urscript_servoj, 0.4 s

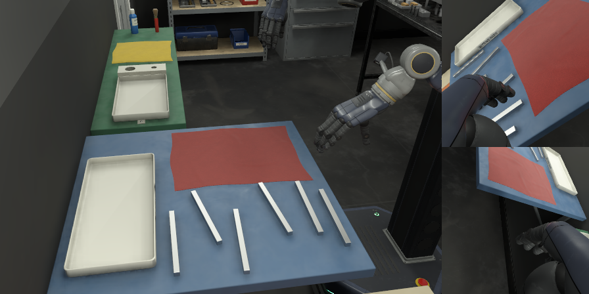R joints 88 70 -75 101 101 -84 -49, 394 -331 149, 0 0 -100, 51 86 0, 96, tips 15 -12 123, 21 106 124, 4 106 125, -13 107 122, -28 104 102. L joints 94 48 -89 132 40 -82 26, 386 260 108, 3 -3 -100, -100 3 -3, 96, tips 15 12 123, 21 -106 124, 4 -106 125, -13 -107 122, -28 -104 102. Torso joints 606. Base. Camera 777 1003 630, -11 -82 -56, -99 14 0
servoj([1.5407, 1.2177, -1.3021, 1.7621, 1.7601, -1.4680, -0.8632]) # right
rq_move(0) # right
set_thumb([0.015, -0.012, 0.123]) # right
set_index([0.021, 0.106, 0.124]) # right
set_middle([0.004, 0.106, 0.125]) # right
set_ring([-0.013, 0.107, 0.122]) # right
set_little([-0.028, 0.104, 0.102]) # right
servoj([1.6320, 0.8331, -1.5588, 2.3067, 0.6975, -1.4245, 0.4552]) # left
rq_move(0) # left
set_thumb([0.015, 0.012, 0.123]) # left
set_index([0.021, -0.106, 0.124]) # left
set_middle([0.004, -0.106, 0.125]) # left
set_ring([-0.013, -0.107, 0.122]) # left
set_little([-0.028, -0.104, 0.102]) # left
set_torso([0.606])
set_base([0.000, 0.000, 0.0000])

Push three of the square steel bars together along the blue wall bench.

servoj([1.5407, 1.2169, -1.3030, 1.7619, 1.7591, -1.4675, -0.8639]) # right
servoj([1.6636, 0.8564, -1.6065, 2.3097, 0.6811, -1.4272, 0.4660]) # left
